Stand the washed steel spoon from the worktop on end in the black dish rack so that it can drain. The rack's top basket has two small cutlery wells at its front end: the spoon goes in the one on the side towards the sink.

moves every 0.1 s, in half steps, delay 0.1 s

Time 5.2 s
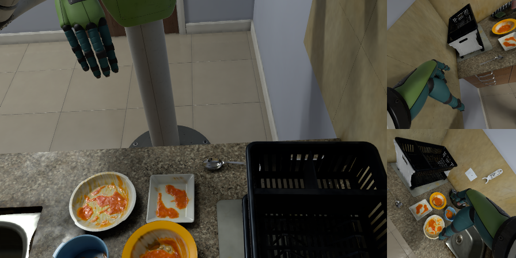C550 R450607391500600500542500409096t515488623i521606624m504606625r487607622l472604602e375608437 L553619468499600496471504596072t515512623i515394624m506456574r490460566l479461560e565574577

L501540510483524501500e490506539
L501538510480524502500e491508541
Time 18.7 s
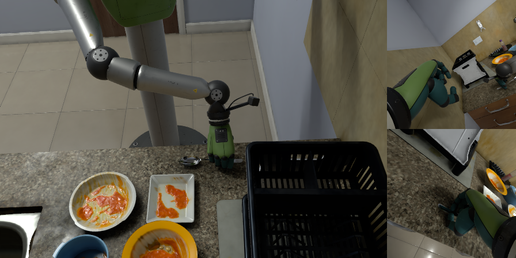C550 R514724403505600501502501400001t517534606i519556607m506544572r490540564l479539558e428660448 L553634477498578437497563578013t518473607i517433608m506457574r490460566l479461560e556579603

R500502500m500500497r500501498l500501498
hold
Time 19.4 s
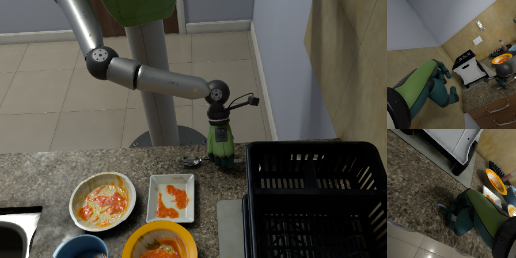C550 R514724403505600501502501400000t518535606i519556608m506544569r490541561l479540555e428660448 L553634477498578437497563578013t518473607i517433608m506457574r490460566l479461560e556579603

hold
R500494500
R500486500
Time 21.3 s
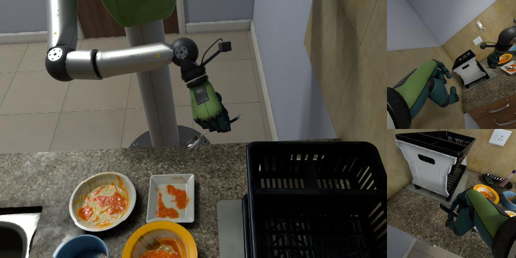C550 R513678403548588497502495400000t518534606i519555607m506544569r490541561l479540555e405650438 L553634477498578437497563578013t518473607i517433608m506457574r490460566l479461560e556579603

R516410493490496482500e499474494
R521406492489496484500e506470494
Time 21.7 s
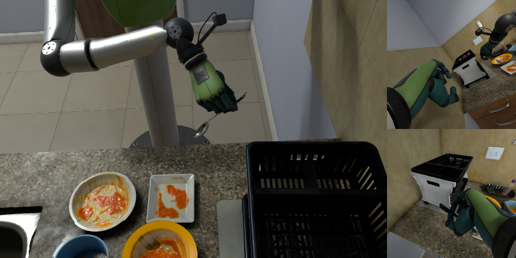C550 R518658401559580492504487401000t518534606i519555607m506544569r490541561l479540555e404645436 L553634476498578437497563578013t518473607i517433608m506457574r490460566l479461560e556579603

R530400486487498487500e524460499
R532402482489498488500e531456500
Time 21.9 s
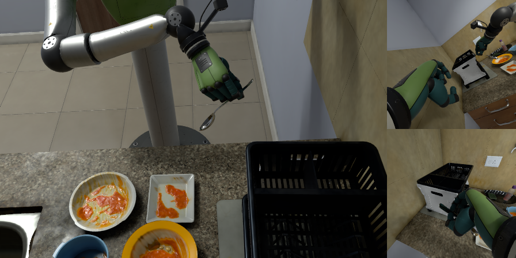C550 R522644399564575488504481402000t518534606i519555607m506544569r490541561l479540555e408639436 L553634477498578437497563578013t518473607i517433608m506457574r490460566l479461560e556579603

R536404475489498491500e536454503
R538412465488498493500e541452506
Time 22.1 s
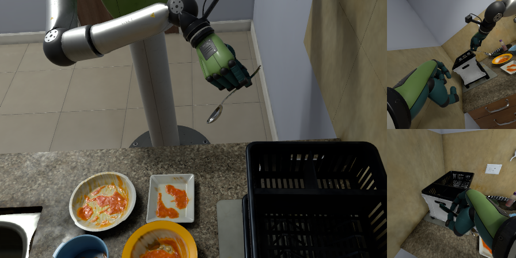C550 R526633396567573486504477403000t518534606i519555607m506544569r490541561l479540555e412633436 L553634477498578437497563578013t518473607i517433608m506457574r490460566l479461560e556579603

R539426449488498493500
R537444433489498495500
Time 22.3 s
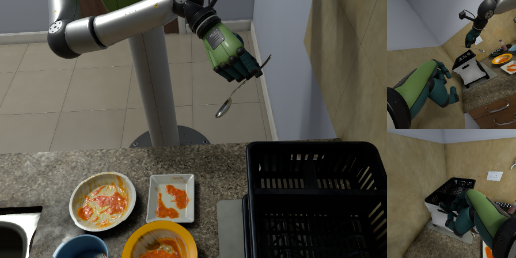C550 R529626393569571484504474404000t518534606i519555607m506544569r490541561l479540555e414631436 L553634477498578437497563578013t518473607i517433608m506457574r490460566l479461560e556579603

R533466428490498496500
R528478428490498496500
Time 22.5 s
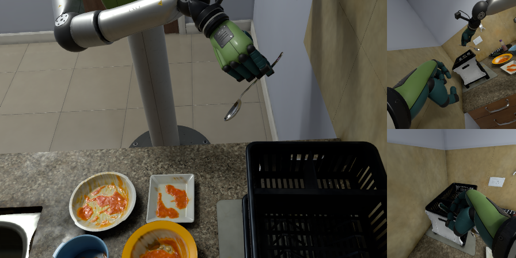C550 R533621385570569482505470405000t518534606i519555607m506544569r490541561l479540555e419627438 L553634477498578437497563578013t518473607i517433608m506457574r490460566l479461560e556579603

R523490432493498496500e541476518
R521498440495500497500e538466519
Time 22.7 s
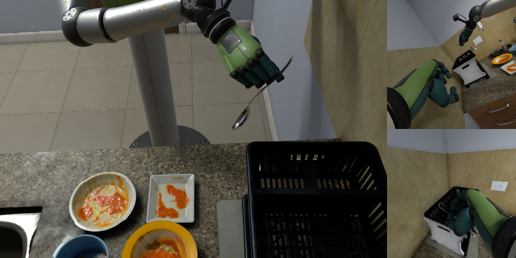C550 R536619377571568481505468406000t518534606i519555607m506544569r490541561l479540555e424625440 L553634477498578437497563578013t518473607i517433608m506457574r490460566l479461560e556579603

R515500448494500499500e535466519
R512500458e535472519
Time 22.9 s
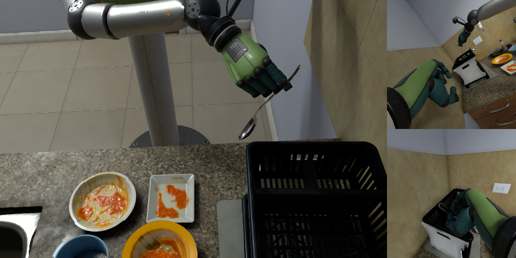C550 R539619370572567479505465406000t518534606i519555607m506544569r490541561l479540555e431619443 L553634477498578437497563578013t518473607i517433608m506457574r490460566l479461560e556579603

R507500474498500499500e522486514
R503500492
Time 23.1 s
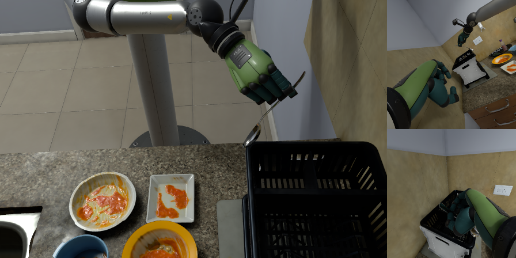C550 R540619367572566479506465407000t518534606i519555607m506544569r490541561l479540555e433618444 L553634477498578437497563578013t518473607i517433608m506457574r490460566l479461560e556579603

hold
hold
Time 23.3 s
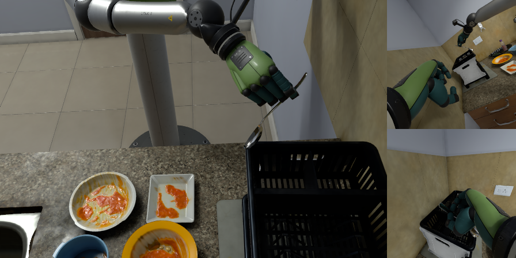C550 R540619367572566479506465407000t518534606i519555607m506544569r490541561l479540555e434617445 L553634477498578437497563578013t518473607i517433608m506457574r490460566l479461560e556579603

R503500499499498494500
R508496503497496489500e490504494
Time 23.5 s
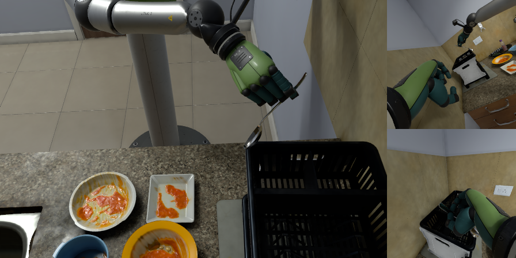C550 R540619367572566479505464407000t518534606i519555607m506544569r490541561l479540555e434617445 L553634477498578437497563578013t518473607i517433608m506457574r490460566l479461560e556579603

R510498504495496485500e488502493
R512498503494494482500e487502494
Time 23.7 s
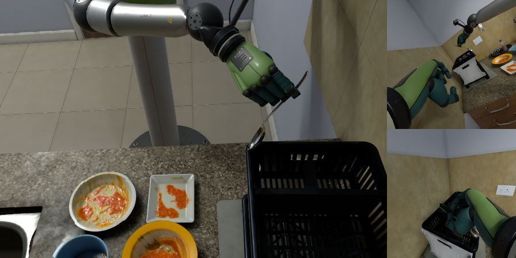C550 R541618367576562479505463407000t518534606i519555607m506544569r490541561l479540555e433618444 L553634476498578437497563578013t518473607i517433608m506457574r490460566l479461560e556579603

R513506501495494481500e490508494
R512512500494494482500e491518495
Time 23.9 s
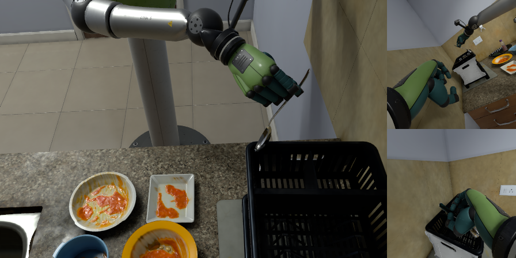C550 R543618368580556480505461408000t518534606i519555607m506544569r490541561l479540555e432618444 L553634477498578437497563578013t518473607i517433608m506457574r490460566l479461560e556579603

R507530500492496486500e493532493
R504542498493498489500e493536493
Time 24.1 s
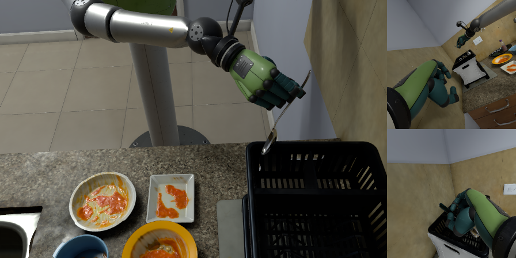C550 R544620368584551480504458409000t518534606i519555607m506544569r490541561l479540555e431620443 L553634477498578437497563578013t518473607i517433608m506457574r490460566l479461560e556579603

R501548494494498494500t499502499e495532497
R498546492494500499500e497532498
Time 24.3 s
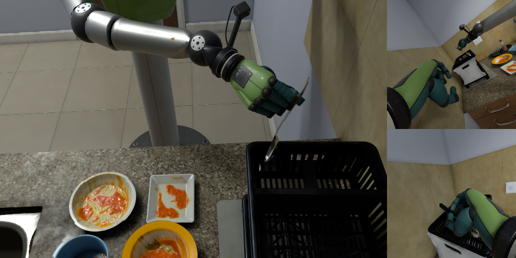C550 R544625367586547480503456410000t518534606i519555607m506544569r490541561l479540555e430624442 L553634476498578437497563578013t518473607i517433608m506457574r490460566l479461560e556579603

R494544494494504501500e497532498
R489538495493506503500e490526496
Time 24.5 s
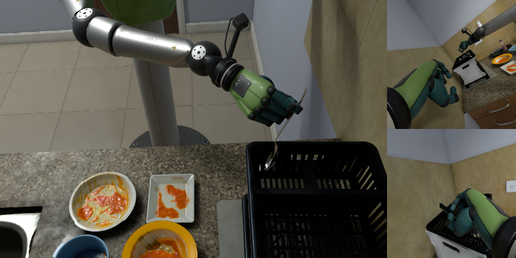C550 R544630366586546478503454411000t518534606i519555607m506544569r490541561l479540555e430627442 L553634477498578437497563578013t518473607i517433608m506457574r490460566l479461560e556579603

R480526497496508507500
R471516501496510510500
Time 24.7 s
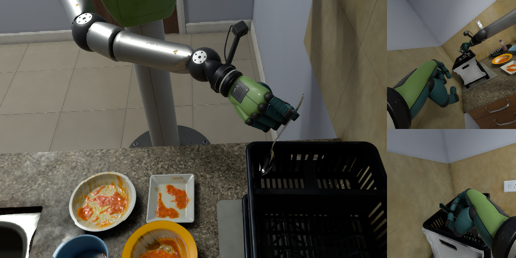C550 R542633366585547475501452412000t518534607i519555607m506544569r490541561l479540555e429630442 L553634477498578437497563578013t518473607i517433608m506457574r490460566l479461560e556579603

R468506506497508512500
R468504506497508512500
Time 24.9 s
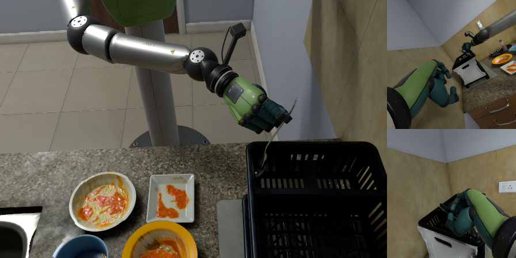C550 R539635366582550472499451413000t518534607i519555608m506544569r490541561l479540555e425631440 L553634477498578437497563578013t518473607i517433608m506457574r490460566l479461560e556579603

R472500504498508511500
R476500504499506509500
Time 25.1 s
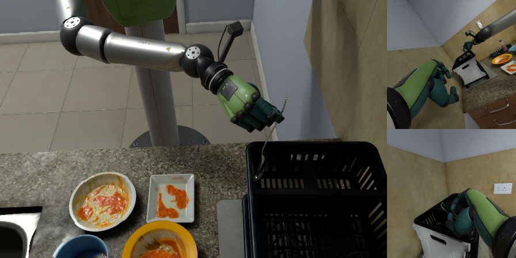C550 R536635366579553469499450413000t518534607i519555608m506544569r490541561l479540555e422631439 L553634477498578437497563578013t518473607i517433608m506457574r490460566l479461560e556579603

R478500505499506509500
R479500503499506509500
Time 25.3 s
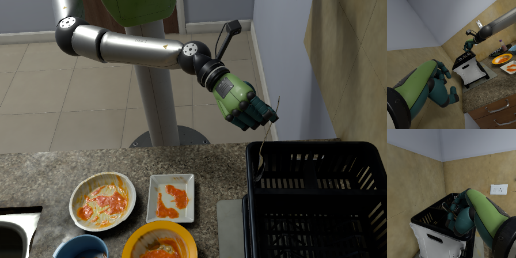C550 R533635367576555467499450413000t518534607i519555608m506544569r490541561l479540555e419630438 L553634477498578437497563578013t518473607i517433608m506457574r490460566l479461560e556579603

R483500504500504507500e486484496
R486500503501504506500
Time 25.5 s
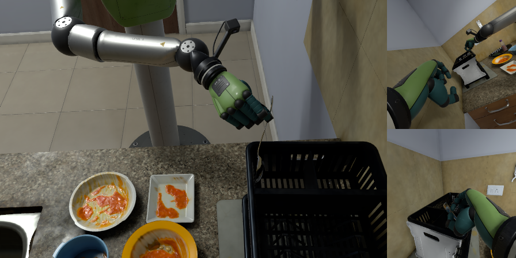C550 R531635367574558465498450414000t518534607i519555608m506544569r490541561l479540555e417629437 L553634476498578437497563578013t518473607i517433608m506457574r490460566l479461560e556579603

hold
R497500501
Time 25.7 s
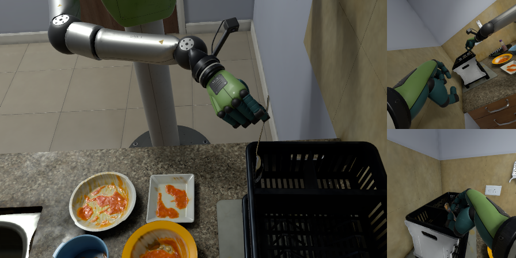C550 R529635367572559464498450413000t518534607i519555608m506544569r490541561l479540555e415627437 L553634477498578437497563578013t518473607i517433608m506457574r490460566l479461560e556579603

hold
hold
R510504499497492505500
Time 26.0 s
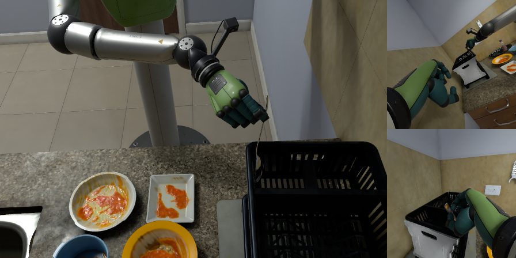C550 R529635367572559464498450413000t518534607i519555608m506544569r490541561l479540555e415627437 L553634477498578437497563578013t518473607i517433608m506457574r490460566l479461560e556579603

R521512501496484510500
R525516501497480512500
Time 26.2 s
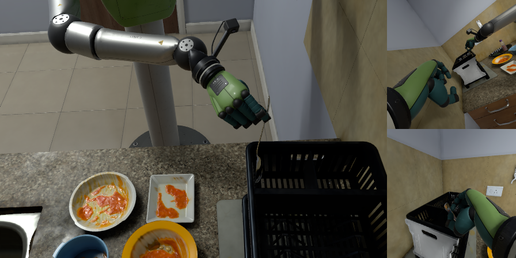C550 R531636367572561466503449414000t518534607i519555608m506544569r490541561l479540555e416627437 L553634477498578437497563578013t518473607i517433608m506457574r490460566l479461560e556579603

R524518503497478512500
R522518502497480512500t500502499i500499500
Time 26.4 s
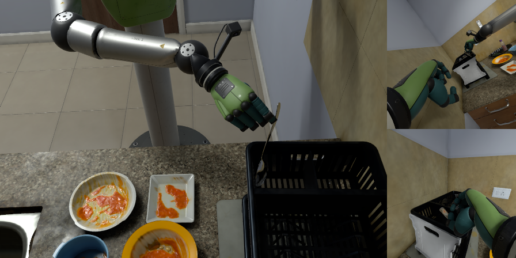C550 R533638368572564471512449415000t518535606i519553606m506544569r490541561l479540555e418626437 L553634477498578437497563578013t518473607i517433608m506457574r490460566l479461560e556579603

R520520503496482510500
R513518501497486508500t500504501i500498501m500500506r500499505l500499504
